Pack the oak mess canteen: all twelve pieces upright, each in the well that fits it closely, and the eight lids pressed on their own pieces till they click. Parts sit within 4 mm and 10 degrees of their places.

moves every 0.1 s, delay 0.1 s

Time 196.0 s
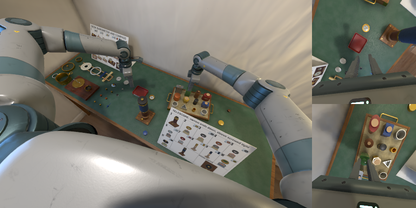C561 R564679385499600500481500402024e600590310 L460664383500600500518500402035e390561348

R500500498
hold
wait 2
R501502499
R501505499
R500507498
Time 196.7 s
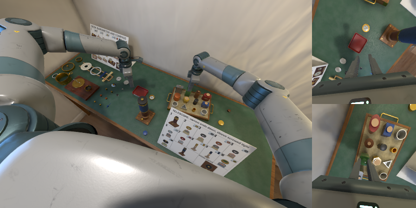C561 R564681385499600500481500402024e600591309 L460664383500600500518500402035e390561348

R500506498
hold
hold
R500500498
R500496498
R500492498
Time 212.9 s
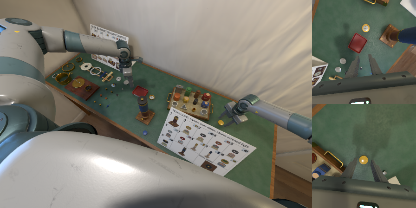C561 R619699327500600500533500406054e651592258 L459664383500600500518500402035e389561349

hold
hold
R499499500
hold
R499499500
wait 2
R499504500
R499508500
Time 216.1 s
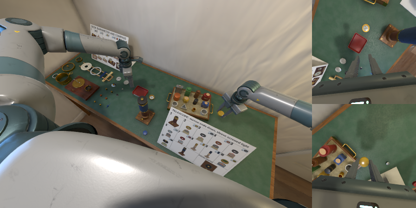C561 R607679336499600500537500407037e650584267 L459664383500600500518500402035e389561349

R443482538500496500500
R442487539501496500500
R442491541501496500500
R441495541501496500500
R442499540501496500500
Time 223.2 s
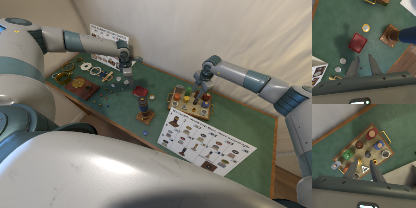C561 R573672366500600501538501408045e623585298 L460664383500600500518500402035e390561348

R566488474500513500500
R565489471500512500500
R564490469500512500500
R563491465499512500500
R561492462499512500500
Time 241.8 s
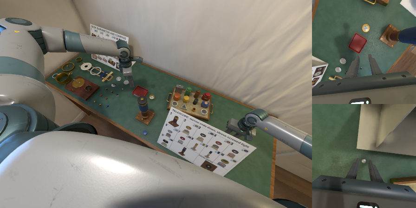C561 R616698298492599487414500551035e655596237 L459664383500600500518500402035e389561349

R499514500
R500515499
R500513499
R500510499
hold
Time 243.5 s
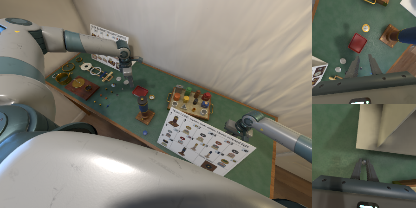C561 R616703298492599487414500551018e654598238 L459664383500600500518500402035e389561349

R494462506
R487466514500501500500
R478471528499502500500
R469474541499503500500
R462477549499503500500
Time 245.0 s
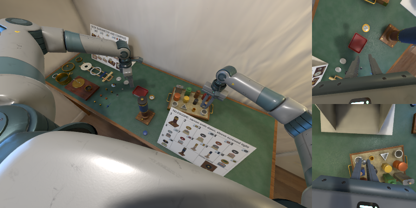C561 R579675347491599487419500559018e631597284 L459664383500600500518500402035e390561349

R458486556
R458487555501503499500
R459488555
R459489554501503500500
R460490553501503500500
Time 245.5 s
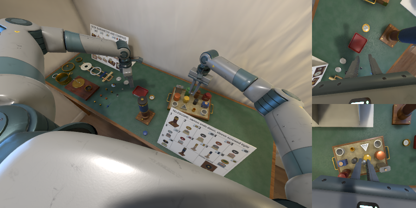C561 R562670370491599487421501562018e608593304 L459664383500600500518500402035e390561348

R464492547502503500500
R470495539502503500500
R481501526
R491506513
R498507504501501499500
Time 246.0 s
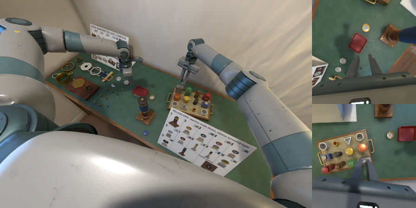C561 R547668389490599487424500565018e582586317 L460664383500600500518500402035e390561348

R500505500
R501502498
hold
hold
hold
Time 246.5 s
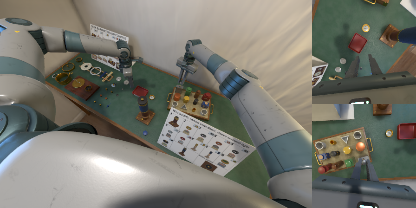C561 R546670391491599488424501565018e577586318 L460664383500600500518500402035e390561348

hold
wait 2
R501498497
R502498496
hold
hold
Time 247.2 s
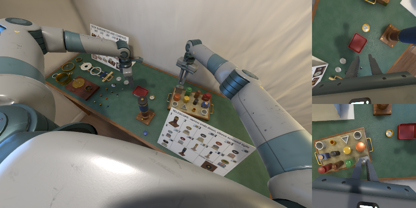C561 R547670390491599488424501565018e578587318 L460664383500600500518500402035e390561348

hold
hold
R500504497
R500510496
R500514496
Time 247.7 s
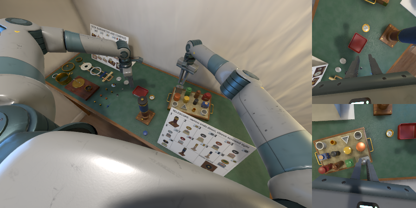C561 R547671390491599488424501565018e578587318 L460664383500600500518500402035e390561348

R501514497
R501511498
R501509498
R500507498
R500506498
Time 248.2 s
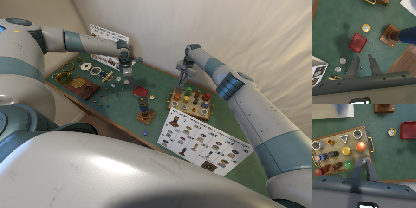C561 R547676390490599488424501565018e575589317 L460664383500600500518500402035e390561348

hold
R501501497
hold
R501499497
hold
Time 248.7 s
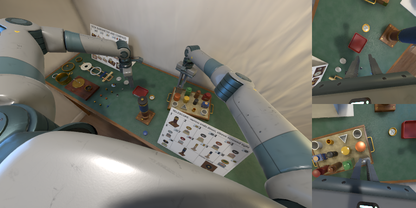C561 R547678390491599488424501565018e574590317 L460664383500600500518500402035e390561348

hold
hold
R501501497
R501504497
R501506497
R501506497
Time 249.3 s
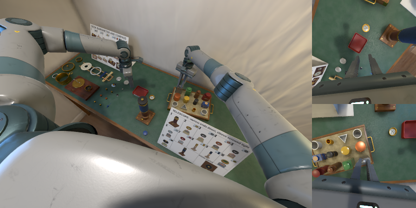C561 R547678390491599488424501565018e573590317 L460664383500600500518500402035e390561348

R501507497
R501505497
R501501497
R501496497
R501492497
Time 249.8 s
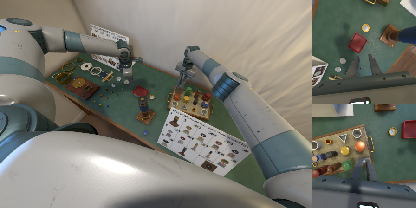C561 R547679391490599488424501565018e572589318 L460664383500600500518500402035e391561349

R501489497
hold
R501492496
hold
hold
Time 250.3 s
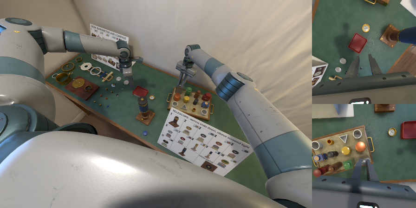C561 R547677390491599488424501565018e575589317 L460664383500600500518500402035e390561348

hold
R501502498
R501505497500500500510
R500505497500500500508
hold
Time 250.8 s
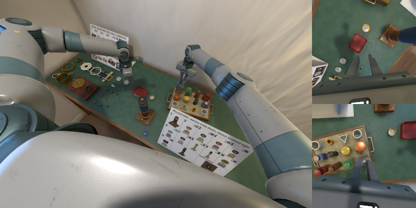C561 R547677390490599488424500566028e575589317 L460664383500600500518500402035e390561348

hold
R501500497
hold
R501499497
hold
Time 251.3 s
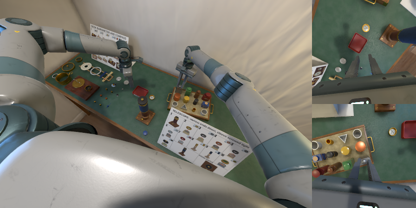C561 R547679390490599488424501565026e574590317 L460664383500600500518500402035e390561348

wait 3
R500496497 L501496499
R500489497e493490501 L501490499e503490502
R501480497e493481501 L501481499e503481502
R501472497e493472502 L500473498e503473502
R501469497e493470502 L500469498e503472502
R501471497e492471502 L500471498e503473502
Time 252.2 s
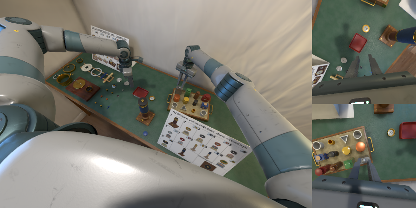C561 R547678390490599488424501566026e574590317 L460664383500600500518500402035e390560348

R500478497e491477502 L501478499e503480502
L501488499
R500495497
hold
hold
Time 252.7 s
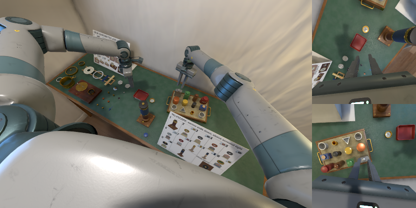C561 R547678390490599488424501565026e574590317 L460664383500600500518500402035e390560349

hold
hold
R506498493
R514498488 L500499497
R527498478 L498500492
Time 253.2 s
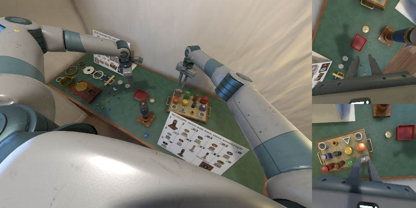C561 R547678390490599488424501566026e575590317 L460664383500600500518500402035e390560349

R538498470501500500500 L496503483500499500500
R547498463501500499500 L492506467500495500500
R552498459502500499500 L489509451500491499500
R554498457 L488510439501485498500
R555498456501500499500 L490511433501481497500e474509479
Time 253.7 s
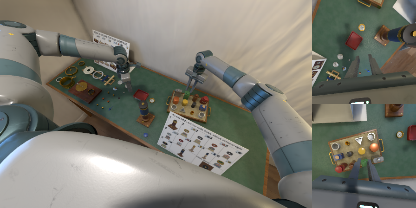C561 R564678377492599490424500566026e600594308 L457666372501600500524500403035e385561345

R555498457501500499500 L496511430501479497500
R556498458501500498500 L503512429501478497500
R556498458502500498500 L511513430501478497500
R556499458 L518514431501477496512
R556499457502500499500 L524516434501477496500
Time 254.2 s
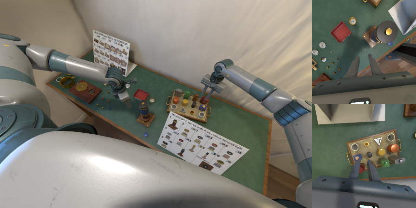C561 R587677361494600493424500566026e625595291 L457672344504600503552501415035e377567338

R555498458502500499500 L529519437502476497500
R555498458 L535523443502476497500e537550511
R555498458501500498500 L539526447502476497500
R555499458501500498500 L540532454503476497500
R555498458502500498500 L539538460503476497500
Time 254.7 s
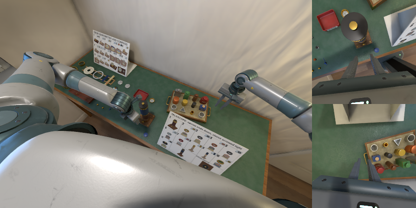C561 R610677344497600496424500566026e643593272 L469681321506599508577500437047e387586340

R555498458 L534545468503476498500e544564489
R554498458502500498500 L528550474503477498500e538558484
R554498459 L520551482503483498500e528546482
R552498460502500498500 L512549489502489499500e518534483
R546498464 L505538495e509521488
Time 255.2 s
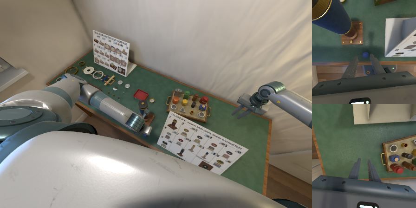C561 R632677328499600499424500565026e655587251 L482700310505599514593500463047e404611337

R538498469 L501526498e504512492
R528498478 L499515499500499499500e501505497
R519498485 Le501501499
R510499491
hold
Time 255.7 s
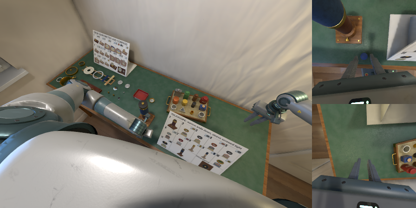C561 R646676317500600500424500565026e660583238 L483710309505599515594500467047e406617333

R501499498 L499500499
hold
hold
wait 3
R497499500
R497499501
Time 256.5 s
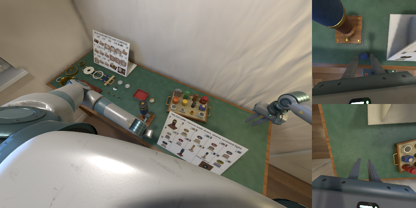C561 R647676317500600500424500565026e660582237 L483710309505599515594500466047e406617333

hold
hold
hold
L500504500
L500509500
L500514500
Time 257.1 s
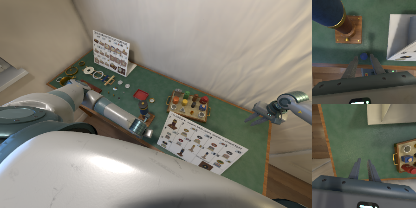C561 R646676317500600500424500565026e660583237 L483710309505599515594500466047e406617333

L500515500
L500513499
L499510500
hold
hold
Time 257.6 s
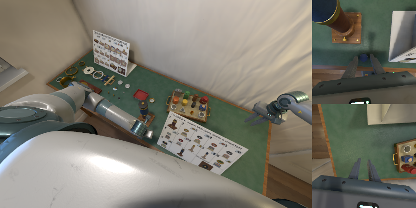C561 R646676317500600500424500565026e660583237 L483716309505599515594500466047e407619331

hold
L499500499500500500460
L499500499500500500460
L499500499500500500460
L499500500500500500490
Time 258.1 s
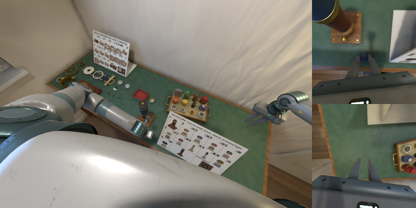C561 R646676317500600500424500565026e660583237 L483716309505599515594500466031e407619331

L499499500500500500490
L499499500500500500490
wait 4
L499492499
L500482498
L503466496e501490510
L507452493e506489513
